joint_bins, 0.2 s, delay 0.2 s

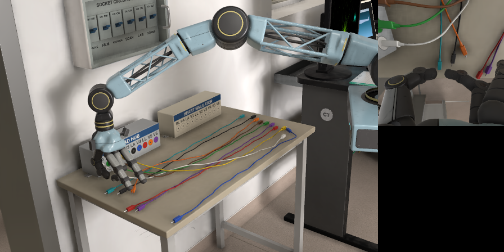R joints -1 72 29 52 -25 61 -131, 925 234 49, -3 9 -100, -91 41 7, 15, tips 0 -21 158, 30 124 157, 0 18 160, -30 124 157. Torso joints 568. Base. Camera 260 1490 799, 27 -88 -38, -96 -27 -6

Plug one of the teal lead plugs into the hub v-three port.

128 132 128 125 128 128 127 26 128 128 128 128 128 128 128 128 128 128 128 128 128 128 128 128
